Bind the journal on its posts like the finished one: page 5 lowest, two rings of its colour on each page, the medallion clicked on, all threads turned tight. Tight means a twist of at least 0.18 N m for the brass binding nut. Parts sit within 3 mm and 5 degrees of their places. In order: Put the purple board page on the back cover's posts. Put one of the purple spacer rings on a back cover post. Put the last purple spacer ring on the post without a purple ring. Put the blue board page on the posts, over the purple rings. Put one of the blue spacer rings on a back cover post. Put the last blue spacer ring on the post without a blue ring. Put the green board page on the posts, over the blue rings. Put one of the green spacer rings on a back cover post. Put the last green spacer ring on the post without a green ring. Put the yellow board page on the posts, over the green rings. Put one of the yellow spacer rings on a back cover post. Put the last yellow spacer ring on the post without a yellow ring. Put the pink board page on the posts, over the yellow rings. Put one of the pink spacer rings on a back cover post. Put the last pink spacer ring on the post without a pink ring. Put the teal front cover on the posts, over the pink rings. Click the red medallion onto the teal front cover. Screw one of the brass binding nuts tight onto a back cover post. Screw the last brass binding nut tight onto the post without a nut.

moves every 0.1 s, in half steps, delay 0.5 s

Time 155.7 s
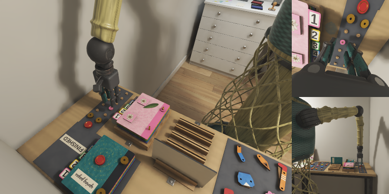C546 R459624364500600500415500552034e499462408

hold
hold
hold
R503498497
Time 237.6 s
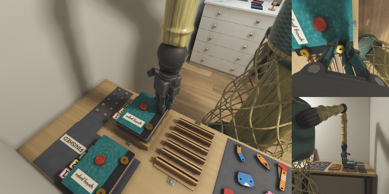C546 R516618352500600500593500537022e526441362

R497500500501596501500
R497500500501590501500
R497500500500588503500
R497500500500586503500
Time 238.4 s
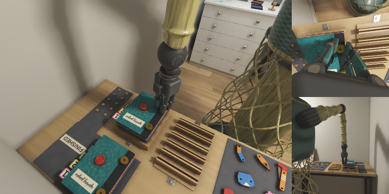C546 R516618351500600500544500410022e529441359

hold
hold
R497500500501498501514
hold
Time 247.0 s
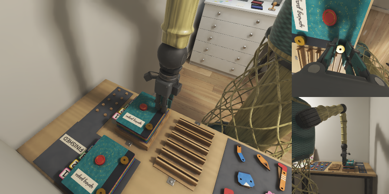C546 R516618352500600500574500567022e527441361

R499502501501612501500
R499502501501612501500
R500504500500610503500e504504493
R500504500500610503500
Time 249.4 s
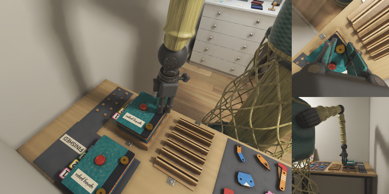C546 R516619351499600500528500404031e531442356

R500500500501390499500
R501498499500388500500
R501498499500388500500
R500500500500390500500
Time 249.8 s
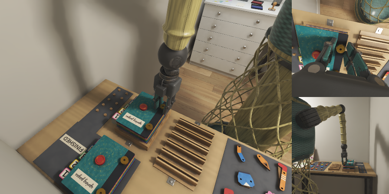C546 R516618351499600500590500456031e529441358

R500500500501390499500
R500500500501390499500
R500500500500390500500
R500500500500390500500
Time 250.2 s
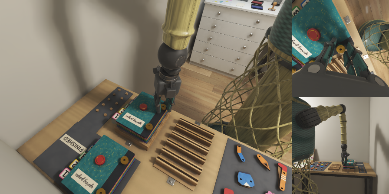C546 R516618351499600500593501538031e528441360

R503498500501390499500e486500520
R501498499501390499500
R500500500500378500500
R499500501499380499500
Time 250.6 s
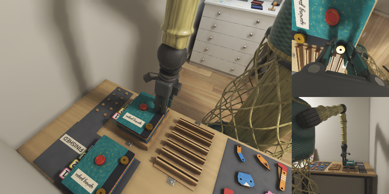C546 R516618351499600500534500594031e527441361

R503500500501388499500e481502529
R500500500500390500500
R501500499500390500500
R501498499500390500500
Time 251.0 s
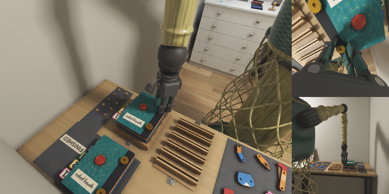C546 R516618352500600500454500589031e524441365

R500498500500390500500
R499500501499392499500
R501500501500394497500e464518563
R500500500500394500500e474516547
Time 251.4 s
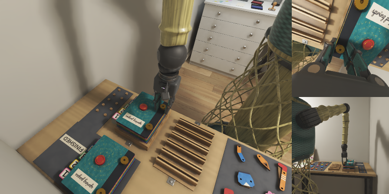C546 R516618351500600500403500525031e519442373

R501500499500394500500
R501498499500394500500
R501498499500396500500e489508523
R500500500499398499500
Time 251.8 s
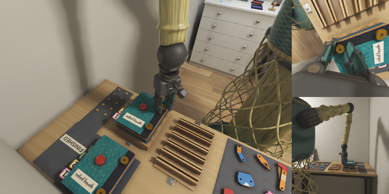C546 R516618352500600500415500447031e511445386

R499500501499414499500
R500500500500452500500
hold
hold
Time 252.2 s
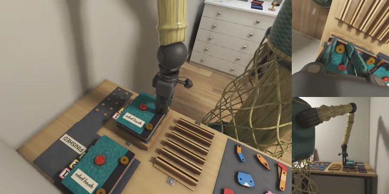C546 R516618351499600501478500402031e508447391

hold
R500500500500500500481
hold
hold
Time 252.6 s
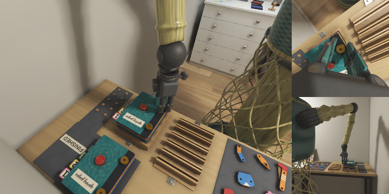C546 R516618352499600500518501402031e508448393

hold
R500498500500516500500
R500498500500556500500e501498499
R500500500500588500500
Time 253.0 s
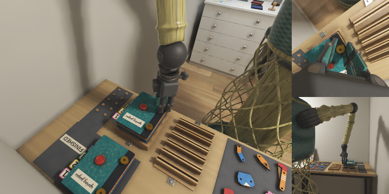C546 R516618352499600500518501402022e508448393

R500500500500600500500e507494484
R500500500500600500500e507494484
R501500499500602500500e510492481
R501500499501602501500e512492476
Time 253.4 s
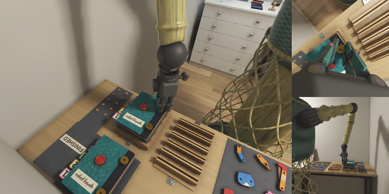C546 R516618352500600500500500400022e508448392

R501500499501602501500e515490470
R500500500500604503500e519488463
R500500500500606503500e525486457
R500500500500608500500e533486443
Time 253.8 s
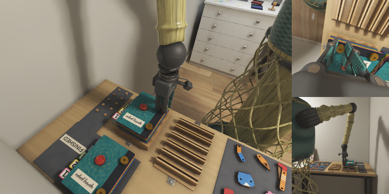C546 R516618352500600500432500427022e510446389

R500500500500608500500e543484430
R499500499501610501500e542488432
R499500499501612501500
R499500499501612501500
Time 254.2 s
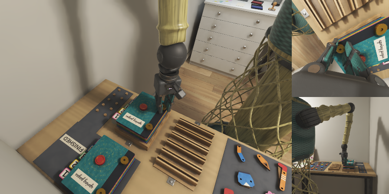C546 R516618352500600500400500496022e513444383

R499500499501610501500
R499500499501610501500
R497500500501612501500
R497500500501612501500
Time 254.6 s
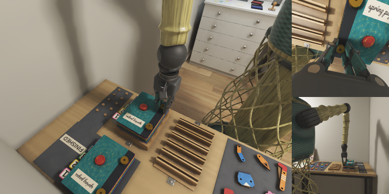C546 R516618352500600500429500570022e521442369

R497500500501612501500
R497500500501610501500
R499500499501610501500
R499500499501612501500
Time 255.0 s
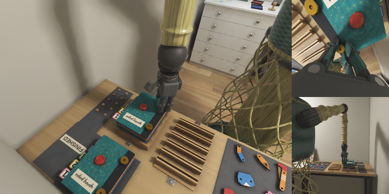C546 R516618352500600500504500600022e525441364

R499500499500612503500
R499500499500612503500
R497500500500610503500
R497500500500610503500
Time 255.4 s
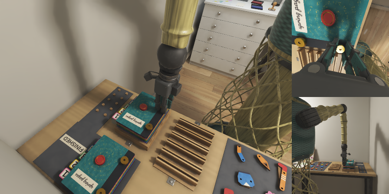C546 R516618352500600500577500564022e527441361

R497500500500612503500
R497500500500612503500
R497502500500612503500e503500497
R497502500500610503500
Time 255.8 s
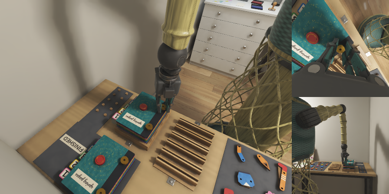C546 R516618351500600500599500486022e528441359

R499502501500614503500
R499502501500602503500
R499502501500584503500
R497502500501552501500
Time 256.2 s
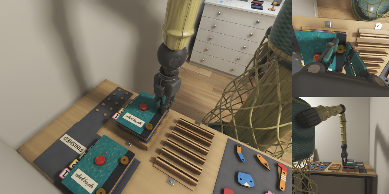C546 R516618351500600500559500419022e529442358

R497502500501520501500
hold
hold
R499502501501498501510
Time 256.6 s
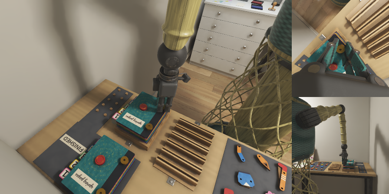C546 R516619351500600500487500401022e531442356

R499502501501498501509
hold
hold
R501498499500494500500
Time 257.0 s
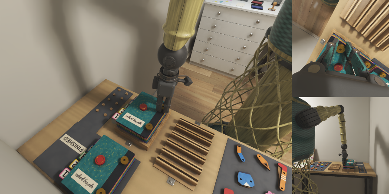C546 R516619351500600500478500403022e532442354

R501498499500458500500
R500500500501416499500
R500500500501394499500
R500500500501388499500
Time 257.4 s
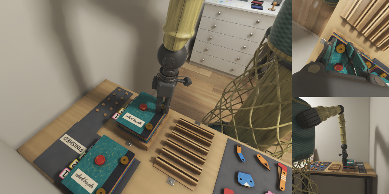C546 R516619352499600501478500402031e532442354

R500498500499388499500
R501498499500388497500
R500500500501390499500
R501500499500390500500
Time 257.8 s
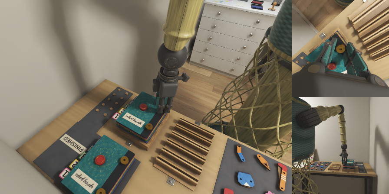C546 R516619351499600501529501404031e531442355

R501500499500390500500
R500500500500388500500
R500500500501388499500
R500498500501390499500
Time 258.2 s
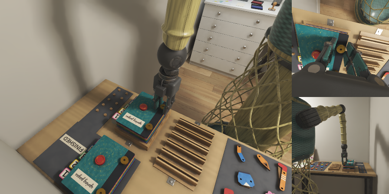C546 R516619352500600501591501458031e530442357

R500498500501390499500
R501500499500390500500
R501500499500390500500
R500500500500390500500
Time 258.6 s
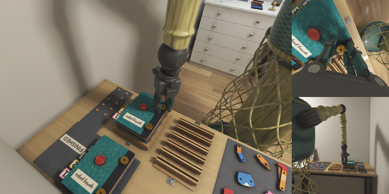C546 R516619352499600500592500540031e528442359

R500498500501390499500
R503498500501390499500
R500500500500390500500e486498520
R500500500500388500500
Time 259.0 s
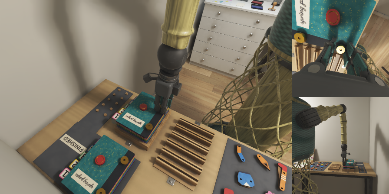C546 R516619351499600500532500595031e527441361

R500500500500382500500
R500500500501386499500
R503500500501390499500
R500500500500390500500
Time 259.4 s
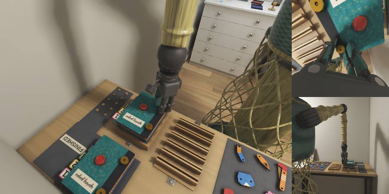C546 R516618351499600500455500589031e525441364

R500500500500390500500
R500498500500392500500
R500498500499396499500
R501500499500398497500e472514548
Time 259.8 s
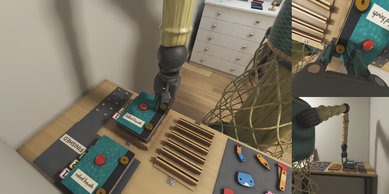C546 R516618351500600500403500523031e519442373

R500500500501400499500e478514540
R500500500500398500500
R500498500500398500500
R501498499500398500500e489506520
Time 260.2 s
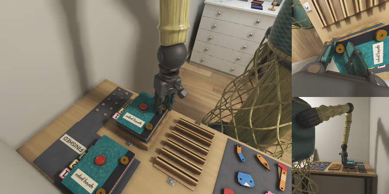C546 R516618351499600500416499446031e512445384

R501500499499412499500
R499500501499450499500
R500500500500484500500
hold
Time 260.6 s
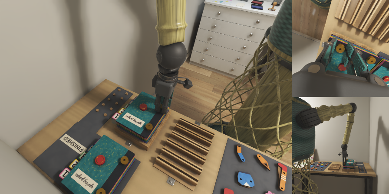C546 R516618352500600501476501403031e509447390

hold
R500500500500500500481
hold
hold
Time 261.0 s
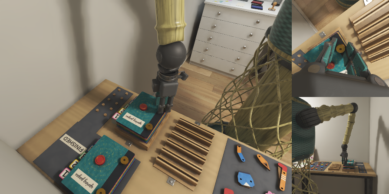C546 R515618352500600500518500402031e508448393

hold
R501500499500514500500
R501500499500552500500e504498493
R501500499500588500500e507496487
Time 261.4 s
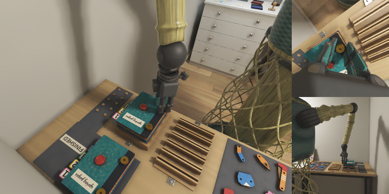C546 R516618352500600500518500402023e508448393

R501500499500604500500e510494481
R501500499501608501500e512492476
R501500499501608501500
R500500500500606500500e519490463
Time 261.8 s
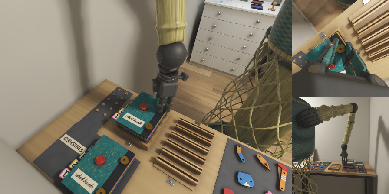C546 R516618352500600500501500400022e508447392

R500500500500608500500e522488457
R500500500501610501500
R500500500501612501500
R499500499501612501500
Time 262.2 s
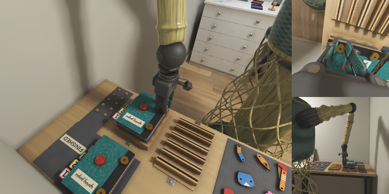C546 R516618352500600500430500429022e511446387

R499500499501612501500
R499500499500612500500
R499500499500612500500
R499500499501610501500
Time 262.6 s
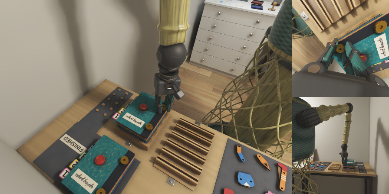C546 R516618352500600500400500503022e517443375

R499502499501610501500
R499502499501612501500
R497502500500612500500
R497502500499612501500
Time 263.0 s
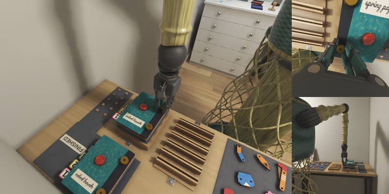C546 R516618352500600500435501576022e523441366

R497502500500610503500
R497502500501610501500
R497502500500612500500
R497502500499612501500
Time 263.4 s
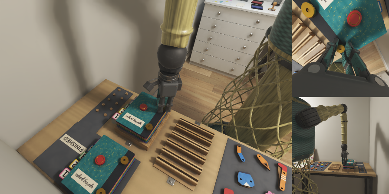C546 R516618352500600500513500599022e525441363

R497502500499612501500
R499502501499612501500
R499502501500610503500
R499502501501610501500
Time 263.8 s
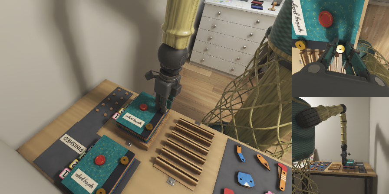C546 R516618351500600500582500557022e527441360

R499502501501612501500
R499504501500612503500e503504494
R500504500500612503500
R501504501500618503500
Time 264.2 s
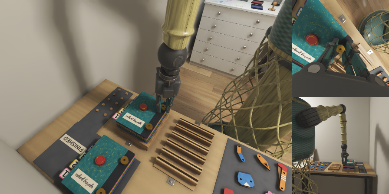C546 R516618351500600500598500478022e529441359

R501504501500614500500
R501504501500606500500
R501504501501570501500
hold
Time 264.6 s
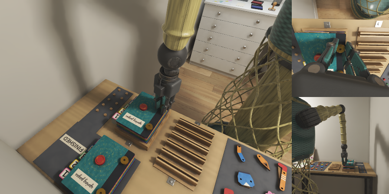C546 R516619351500600500550500413022e530442357

R501504501500504500500
hold
hold
R501504501500498500510
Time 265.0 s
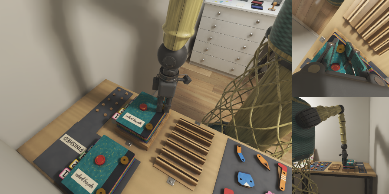C546 R516619351500600500480500402022e532442354

R501504501500498500508
hold
hold
R501498499500494500500
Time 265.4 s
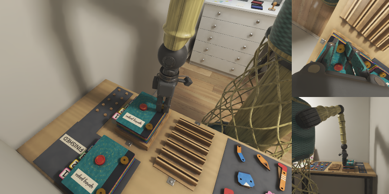C546 R516619351500600500478500403022e532442354

R501498499500460500500
R500500500501422499500
R500500500501402499500
R501500499500396500500
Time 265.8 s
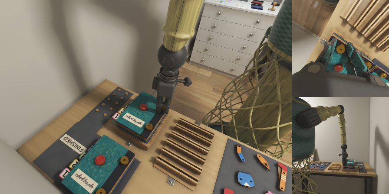C546 R516619352500600500478500402030e532442354

R501500499500396500500
R500500500501396499500
R500498500501396499500
R501498499500398500500
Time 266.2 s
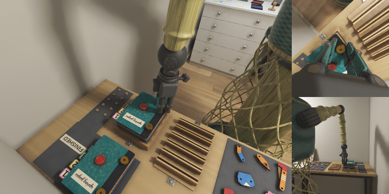C546 R516619352500600501526501403030e531442355

R500500500499398499500
R500500500501398499500
R500500500500396500500
R501500499500396500500
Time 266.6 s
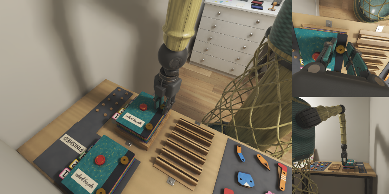C546 R516619352499600501587501450030e529442357

R500498500501398499500
R500498500501398499500
R500500500500398500500
R501500499500398500500
